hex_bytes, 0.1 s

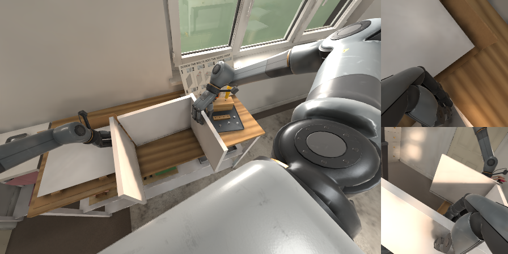R 64 508 389, 9 97 -23, -88 -3 -47, 15, tips 17 29 124, 25 61 124, 6 60 124, -14 58 121. L -383 612 362, 68 59 44, 65 -76 3, 0, tips 16 -38 122, 24 -50 124, 6 -50 124, -13 -52 121. Base. Head -29 55. Camera 1516, 0 82 57, 100 0 0

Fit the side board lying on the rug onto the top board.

800800800800800800D1E80080080080081080280080D802800800800800800800800800800FFF800800800800800800800800800800800800800800800800800
